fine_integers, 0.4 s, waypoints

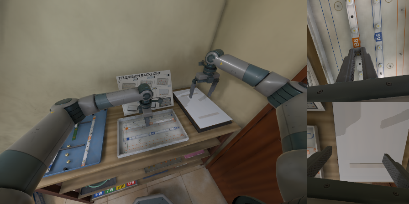R 660 -415 173, 0 0 -100, 0 -100 0, 128. L 568 -30 46, 0 -1 -100, -99 -11 0, 16. Base. Camera 140 -14 611, 75 -10 -66, -14 -99 0
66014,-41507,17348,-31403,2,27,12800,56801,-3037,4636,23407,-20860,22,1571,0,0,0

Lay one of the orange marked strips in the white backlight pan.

66028,-41513,17327,-31400,4,36,12800,56827,-2987,2252,23405,-20865,12,866,-3,6,-5
